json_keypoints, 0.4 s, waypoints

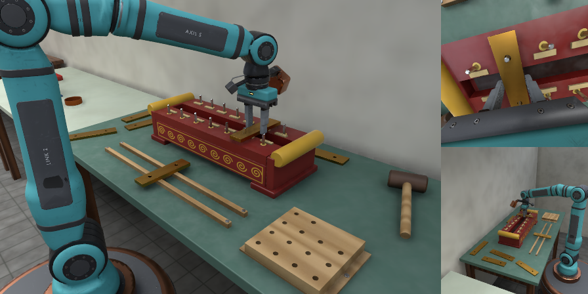R 579 -156 891, 0 0 -100, -6 100 0, 44. Camera -94 -809 1280, 57 70 -43, 76 -65 -3
{"arm": {"points": [579.2, -155.6, 1011.4, 581.0, -187.6, 891.4, 576.8, -123.5, 891.4]}}

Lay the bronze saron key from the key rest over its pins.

{"arm": {"points": [578.9, -155.8, 1012.4, 581.1, -194.4, 892.3, 576.2, -116.8, 892.4]}}
